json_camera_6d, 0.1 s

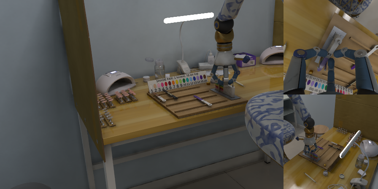R 346 -39 1305, 11 94 33, -93 22 -29, 18, tips 0 -18 133, 14 9 132, -14 9 132. Base. Camera 477, -8 -94 -33
{"arm": {"position": [0.346, -0.039, 1.305], "rotation": [0.343, 0.279, -0.897, -0.932, 0.218, -0.289], "gripper": 0.018, "thumb": [0.000, -0.018, 0.133], "index": [0.014, 0.009, 0.132], "middle": [-0.014, 0.009, 0.132]}, "base": [0.000, 0.000, 0.000]}

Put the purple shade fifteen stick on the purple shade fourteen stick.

{"arm": {"position": [0.346, -0.039, 1.306], "rotation": [0.343, 0.279, -0.897, -0.932, 0.218, -0.289], "gripper": 0.020, "thumb": [0.000, -0.018, 0.133], "index": [0.016, 0.009, 0.132], "middle": [-0.016, 0.009, 0.132]}, "base": [0.000, 0.000, 0.000]}
